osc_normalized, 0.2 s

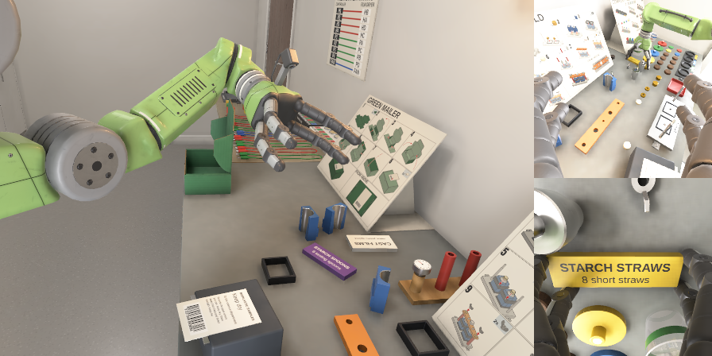R 647 -287 867, -1 0 -100, 100 -5 -1, 126, tips 20 -79 144, 18 66 149, -18 64 149, -18 -58 150. L 482 270 1176, 44 -84 -32, -86 -50 14, 120, tips 18 68 147, 18 -68 147, -18 -68 147, -18 68 147. Base. Camera 313 -203 1353, 19 89 -41, 98 -18 7

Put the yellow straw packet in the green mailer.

[0.005, -0.007, 0.187, 0.000, 0.000, 0.000, -0.82, 0.000, -0.020, -0.003, 0.000, 0.042, -0.005, 0.000, 0.042, -0.007, 0.000, -0.025, -0.004, 0.002, -0.001, -0.001, 0.000, 0.000, 0.000, -0.91, 0.000, 0.000, 0.000, 0.000, 0.000, 0.000, 0.000, 0.000, 0.000, 0.000, 0.000, 0.000, 0.000, 0.000, 0.000]
